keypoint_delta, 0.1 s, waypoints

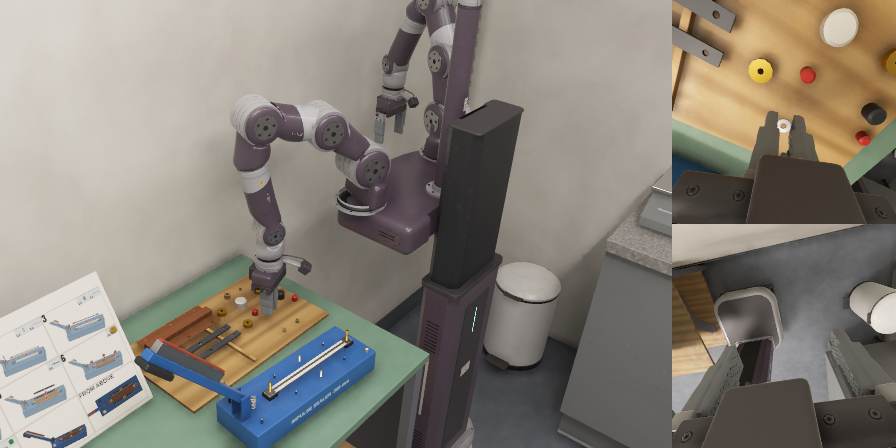R 206 875 2012, 0 100 0, 63 0 77, 94. L -113 1068 1374, 0 100 0, 34 0 94, 14. Base. Camera 1127, 2 51 86, 100 -5 0

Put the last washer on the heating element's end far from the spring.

R500500499500499501500499501 L520489477497499498509500504 B500500499
